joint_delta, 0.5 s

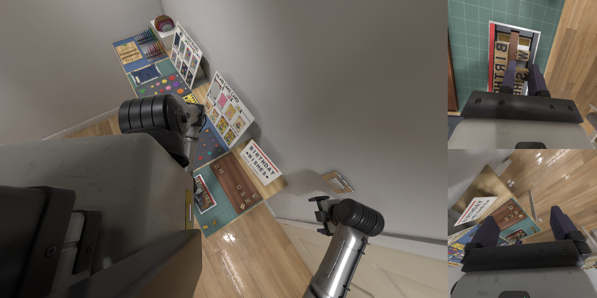R joints 48 6 -56 84 43 -107 58, 518 8 1169, 0 0 -100, 0 -100 0, 94. L joints 6 42 -106 106 -28 -47 -126, 22 127 886, 19 -38 -91, -90 -44 0, 25. Torso joints 732. Base. Head 85 68. Camera 165 57 1776, 3 37 -93, 100 -9 0

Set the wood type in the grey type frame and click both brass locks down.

L488502506462471533527494 B500500500
